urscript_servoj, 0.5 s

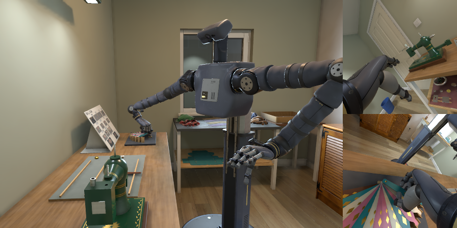R joints -42 70 25 68 97 -103 -153, 168 -628 48, -5 -2 -100, -51 86 1, 8, tips 17 30 106, 18 61 108, 6 44 71, -10 40 63, -21 39 57. L joints -14 98 -66 132 -77 -77 145, 337 379 152, 72 0 -70, -70 0 -72, 96, tips 15 12 123, 21 -106 124, 4 -106 125, -13 -107 122, -28 -104 102. Torso joints 711. Base. Camera 900 829 459, -54 -83 -16, -83 55 -1
servoj([-0.7392, 1.2212, 0.4448, 1.1825, 1.6941, -1.7904, -2.6712]) # right
rq_move(234) # right
set_thumb([0.017, 0.030, 0.106]) # right
set_index([0.018, 0.061, 0.108]) # right
set_middle([0.006, 0.044, 0.071]) # right
set_ring([-0.010, 0.040, 0.063]) # right
set_little([-0.021, 0.039, 0.057]) # right
servoj([-0.2360, 1.7093, -1.1452, 2.3040, -1.3443, -1.3498, 2.5234]) # left
rq_move(0) # left
set_thumb([0.015, 0.012, 0.123]) # left
set_index([0.021, -0.106, 0.124]) # left
set_middle([0.004, -0.106, 0.125]) # left
set_ring([-0.013, -0.107, 0.122]) # left
set_little([-0.028, -0.104, 0.102]) # left
set_torso([0.711])
set_base([0.000, 0.000, 0.0000])

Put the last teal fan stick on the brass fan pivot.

servoj([-0.7141, 1.2212, 0.4110, 1.1687, 1.6936, -1.7792, -2.6786]) # right
rq_move(238) # right
set_thumb([0.017, 0.030, 0.105]) # right
set_index([0.018, 0.060, 0.107]) # right
set_ring([-0.010, 0.041, 0.064]) # right
set_base([0.000, 0.000, -0.0004])
